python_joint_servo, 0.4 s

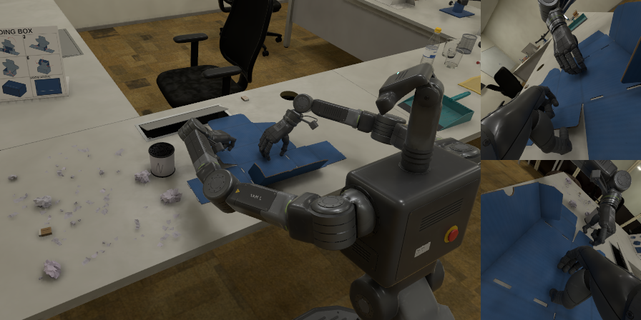R joints 82 18 -70 57 98 -68 -55, 613 -40 17, 1 0 -100, 9 100 0, 43, tips 15 16 124, 21 74 124, 4 74 125, -12 77 122, -28 79 109. L joints 78 21 -52 40 99 -70 -69, 682 140 27, 7 -20 -98, -29 93 -21, 28, tips 15 -17 106, 16 -78 108, 6 -44 74, -10 -40 66, -21 -39 60. Torso joints 180. Base. Camera -370 760 963, 66 -43 -61, -51 -86 6
right.servo_j([1.424, 0.322, -1.228, 1.003, 1.705, -1.191, -0.955])
right.gripper.move(0.043)
right.move_thumb(0.015, 0.016, 0.124)
right.move_index(0.021, 0.074, 0.124)
right.move_middle(0.004, 0.074, 0.125)
right.move_ring(-0.012, 0.077, 0.122)
right.move_little(-0.028, 0.079, 0.109)
left.servo_j([1.363, 0.361, -0.910, 0.694, 1.731, -1.218, -1.197])
left.gripper.move(0.028)
left.move_thumb(0.015, -0.017, 0.106)
left.move_index(0.016, -0.078, 0.108)
left.move_middle(0.006, -0.044, 0.074)
left.move_ring(-0.010, -0.040, 0.066)
left.move_little(-0.021, -0.039, 0.060)
torso.move(0.180)
base.move(0.000, 0.000, 0.000)

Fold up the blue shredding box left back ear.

right.servo_j([1.406, 0.319, -1.232, 0.991, 1.704, -1.182, -0.973])
right.gripper.move(0.028)
right.move_thumb(0.015, 0.021, 0.124)
right.move_index(0.021, 0.074, 0.125)
right.move_middle(0.004, 0.075, 0.125)
right.move_ring(-0.012, 0.078, 0.122)
right.move_little(-0.027, 0.079, 0.109)
left.servo_j([1.325, 0.378, -0.853, 0.764, 1.779, -1.182, -1.186])
left.gripper.move(0.026)
left.move_thumb(0.018, -0.019, 0.105)
left.move_index(0.016, -0.077, 0.108)
left.move_middle(0.006, -0.044, 0.075)
left.move_little(-0.020, -0.039, 0.059)
torso.move(0.179)
